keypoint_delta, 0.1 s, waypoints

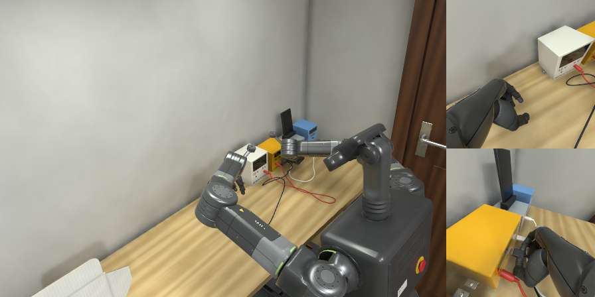R 216 983 1467, -29 89 34, 72 -2 69, 4, tips 17 33 107, 18 58 108, 7 45 62, -10 43 56, -22 42 51. L -7 918 1197, 34 94 9, 66 -17 -73, 14, tips 15 -26 125, 15 -68 126, 6 -43 74, -10 -40 66, -21 -39 60. Base. Camera 1012, -4 52 86, 100 7 0

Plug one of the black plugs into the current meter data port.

R493495508502504487496507480t503516491i504483489m500500500r500499500l501500500 L500500500496501503502500497t500499500i500500500m500500500r500500499l500499500 B500500501
